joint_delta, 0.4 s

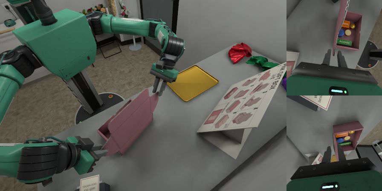R joints 81 47 -67 81 -74 88 -54, 676 -253 201, 1 50 -87, -100 1 0, 22. L joints 82 31 -68 81 100 -84 -41, 680 85 202, -1 -50 -87, -100 1 0, 22. Torso joints 544. Base. Camera 933 -253 695, -46 44 -77, 77 63 -9

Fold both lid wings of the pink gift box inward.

R481495495511489477504500 L483489494503484519504500 B500500500
